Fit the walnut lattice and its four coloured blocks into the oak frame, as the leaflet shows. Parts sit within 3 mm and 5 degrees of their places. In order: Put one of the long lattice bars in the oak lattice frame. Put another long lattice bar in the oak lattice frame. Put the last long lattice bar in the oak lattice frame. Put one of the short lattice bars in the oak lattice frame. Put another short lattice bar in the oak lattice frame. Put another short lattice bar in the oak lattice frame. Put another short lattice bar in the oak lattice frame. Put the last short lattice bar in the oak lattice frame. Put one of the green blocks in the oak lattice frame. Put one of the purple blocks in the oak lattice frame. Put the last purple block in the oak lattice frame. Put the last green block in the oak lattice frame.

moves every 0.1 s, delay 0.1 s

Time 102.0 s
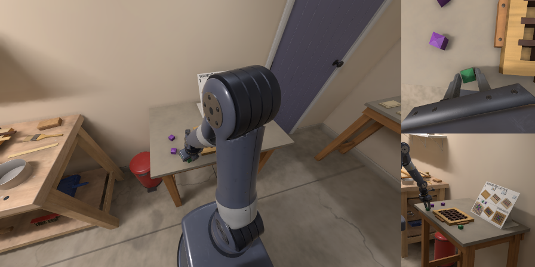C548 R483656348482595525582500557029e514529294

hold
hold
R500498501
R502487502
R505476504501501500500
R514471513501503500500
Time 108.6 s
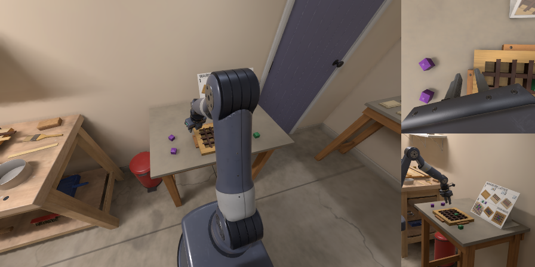C548 R482645390481594527581500559032e512538312

R447500491501489501500
R451500492501490502500
R460500493500492502500
R471500495500494501500
R485500497
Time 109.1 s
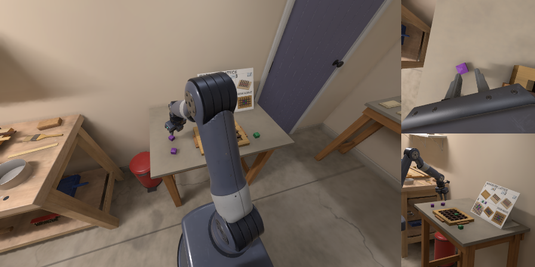C548 R456645386475594524569500572032e503541313

hold
hold
hold
R501499500
hold
R502499500
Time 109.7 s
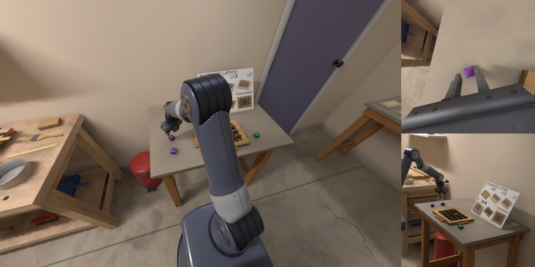C548 R454646386474593524568500573032e502541313

hold
hold
R501499500500498500511
R502501500500496500500
R502506500500495500500
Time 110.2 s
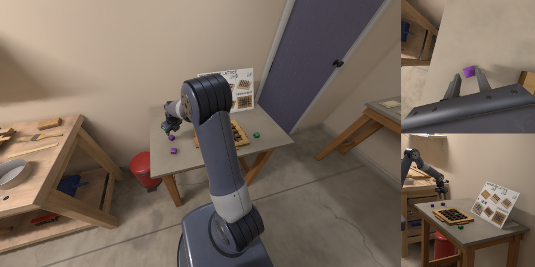C548 R454646386473594523566500575043e502541313

R500512500500495500500
R499516501500497500500
R499518501
R499515501
R499511501
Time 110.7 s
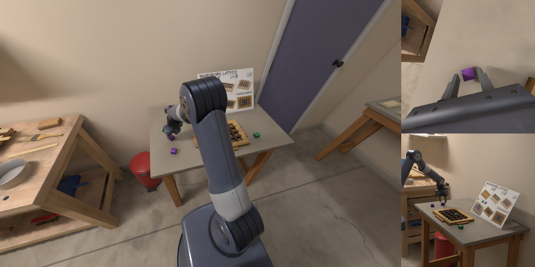C548 R453654386473594522562500578043e500545318

R500505501
hold
hold
R501499499
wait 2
R501499499500499500460
R501499499500499500460
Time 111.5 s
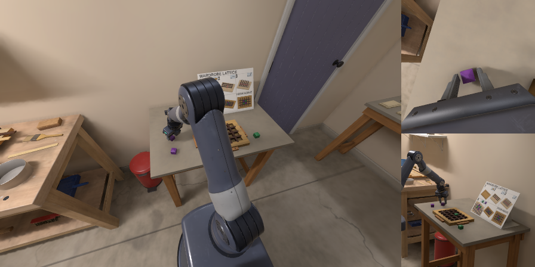C548 R453656387472594522562500578042e500546319

R501499500500500501462
hold
hold
hold
R501493499
R503482499501501500500
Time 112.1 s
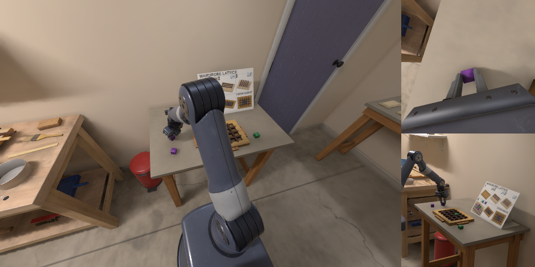C548 R453655387472593522562500578028e500545318

R513473501501503500500
R527469503501507500500
R539474505501510500500
R546482506501512500500
R550490506501513499500
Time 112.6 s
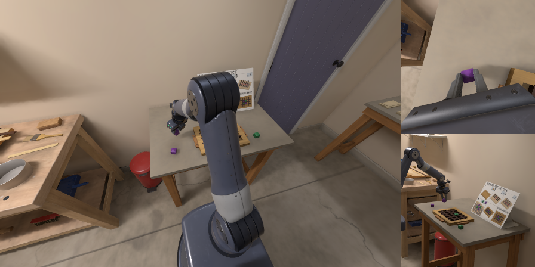C548 R466642389474593527571499571028e510537311

R551494506501513499500
R552497506502513499500
R552499506502514499500
R552499506501514499500
R552500506501513499500
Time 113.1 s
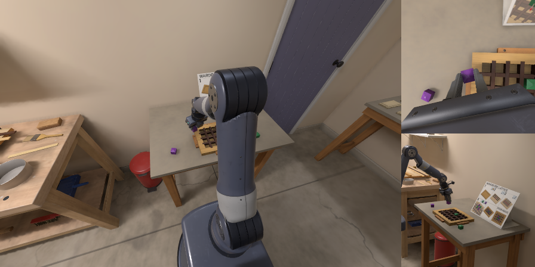C548 R494640392483592535587497550028e520534308

R551501505502513499500
R550502505502513499500
R543507504501512499500
R531513503501509499500
R519512502
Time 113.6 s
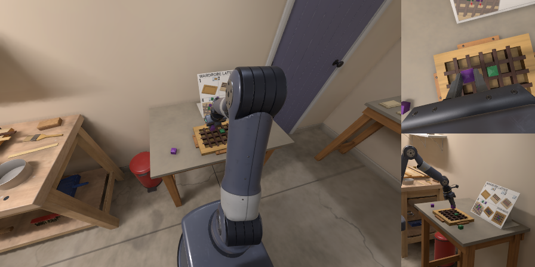C548 R520643395493592540596495528028e526535309

R508506500500502500500
hold
hold
R500499500
hold
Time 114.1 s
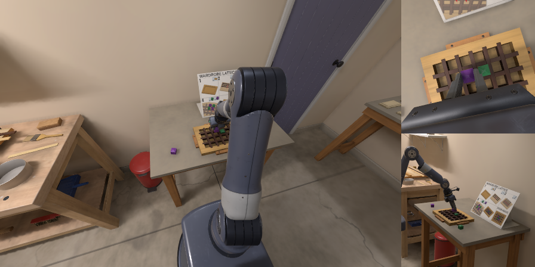C548 R523645396494592540597495526028e527535310

R500500500
R500502500
R500504499
R501505499
R501505499
R500505499
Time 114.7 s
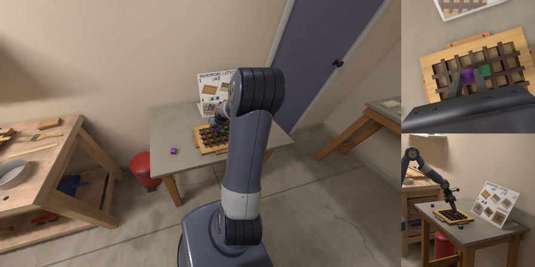C548 R523647396494591540597495526028e527536312

R500506499
R500506500
R500504499
R499502497
R499503497499499501500
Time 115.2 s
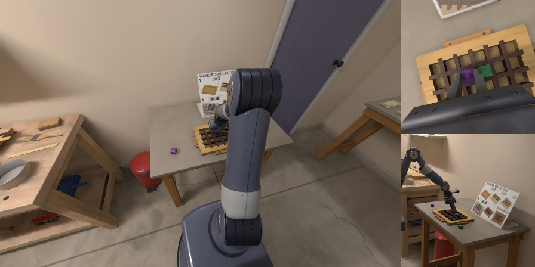C548 R523650396494591540597495526028e527537313

R500504499496499502500
R501504501495500503500
R501505501496500502500
R501505500499500501500
R501505500
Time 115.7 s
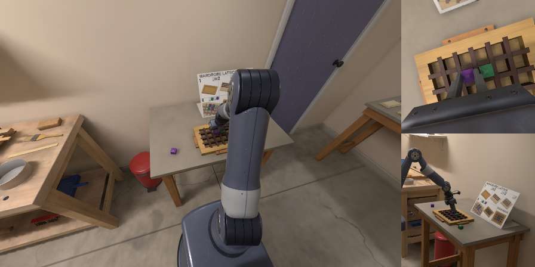C548 R523653395491594534596500527028e528539316

R500503499
R500501499
hold
hold
R500500500500500500510
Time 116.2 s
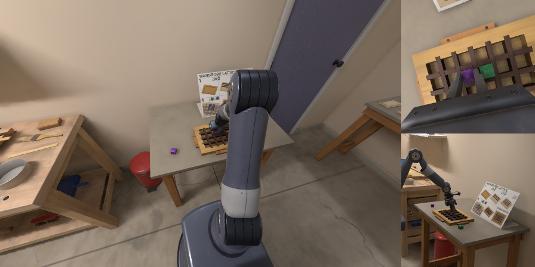C548 R523654396490593535596500526028e528539317

R500500500500500500504
hold
hold
R500495499
R497483497500501500500
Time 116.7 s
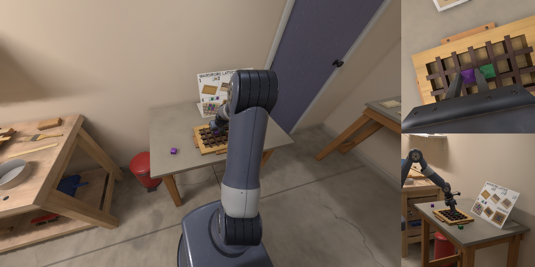C548 R523653396491593535596500526032e528539317

R488476492500502500500
R474480485500504500500
R463489479499505500500
R458495477499506500500
R457498476499506500500
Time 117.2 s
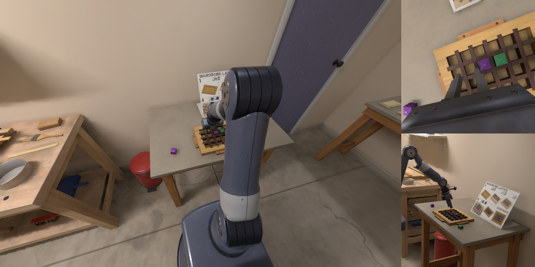C548 R508645387493594535598500519032e521533306

R457499475500506500500
R458499476500506500500
R458499476499506500500
R458500476499506500500
R458500476500506501500
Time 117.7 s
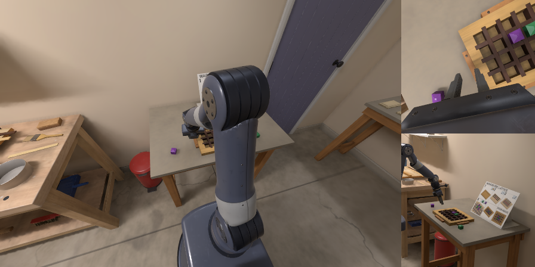C548 R484645374498594534600499508032e512532300

R457500476500506501500
R458500476499506500500
R461500478499506500500
R469500482499505501500
R478500487500503501500
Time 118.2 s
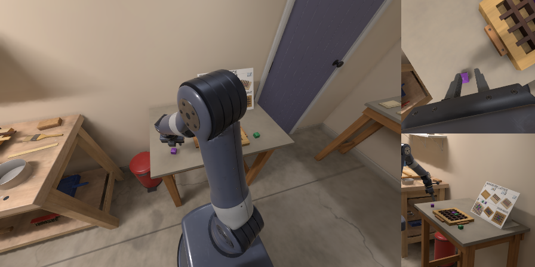C548 R463645362502594534600500497032e503533296

R490500493
R498500498
hold
hold
R501501500499502500511
R502504499500503500500
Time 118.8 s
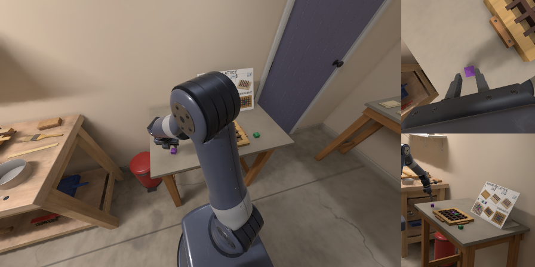C548 R460646360502594533600500494036e501533296

R502509499500503500500
R502514500
R501516502500501500500
R501516502
R501513502
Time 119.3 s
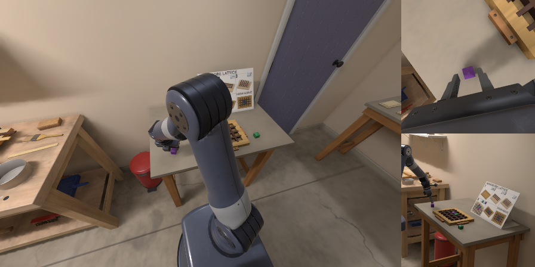C548 R460652360503594533600500491043e497536300

R501509501
R501504501
hold
hold
R501500499
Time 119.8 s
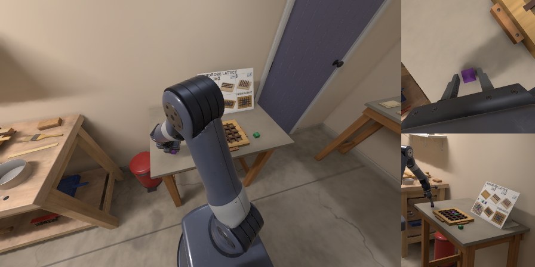C548 R460656361503594533600500491043e496537302

R501500499500500500460
R501499500500500500460
R501499500500500501460
R501499500500500501467
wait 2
R501498499
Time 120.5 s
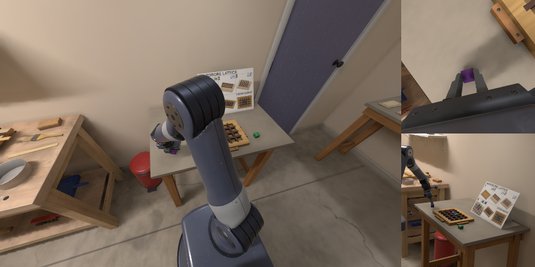C548 R460656361503594533600500491028e496537302

R503488500
R507476502
R518470506500498499500
R531471510501496499500
R541478514501495499500
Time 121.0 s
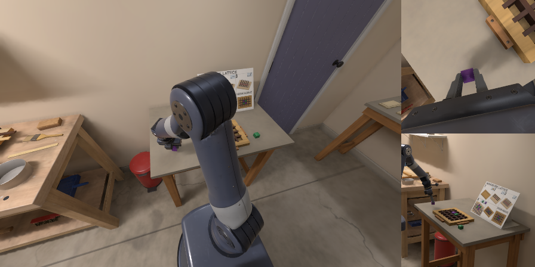C548 R466646363503594533600500493028e505532296

R546486516501494499500
R548493517501493499500
R549497517501494499500
R549499517501494499500
R548499517501494499500
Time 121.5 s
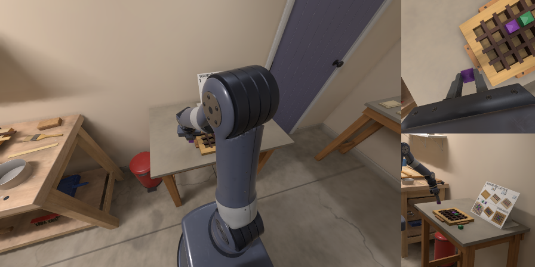C548 R491641372500594535600499505028e517529295

R548499516501494498500
R548499516501493498500
R548500517501493499500
R548500517501494499500
R548502516502494499500
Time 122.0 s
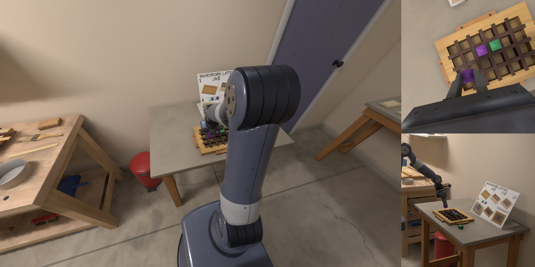C548 R517640382497593537598497517028e526530299

R544505515502494499500
R535510511501495499500
R523514507500497499500
R511509504
hold
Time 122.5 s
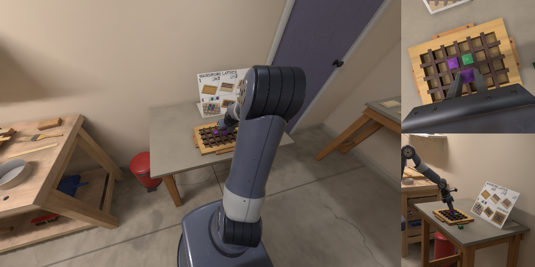C548 R536645388495593538597495526028e532533306

R500500499
hold
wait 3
R499500499
hold
hold
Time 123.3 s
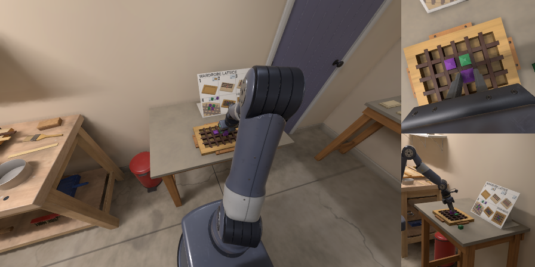C548 R536646388495592538597495525028e532533306

hold
R500501499
R501503499501499500500
R501505499
R501505500
R500505500
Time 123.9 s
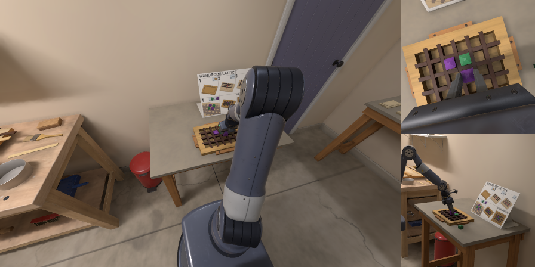C548 R536648388495592538596495526028e532534307

R500505500
R500505499
R500504498
R499503497
R499503498499500501500
